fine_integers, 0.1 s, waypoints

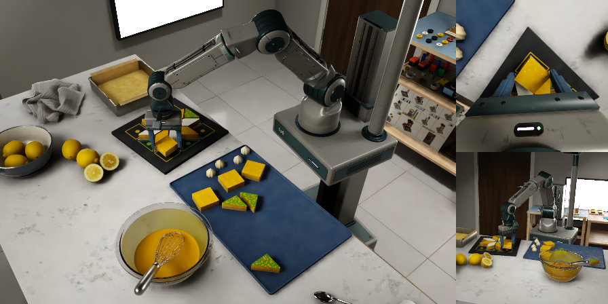R 617 -95 58, 0 -1 -100, 89 -47 1, 74. Base. Camera 975 954 1004, -36 -65 -67, -87 49 1
61681,-9518,5782,26828,16206,-5,7383,0,0,0

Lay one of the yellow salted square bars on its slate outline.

61757,-9505,4086,26839,16125,-3,7071,20,1,2
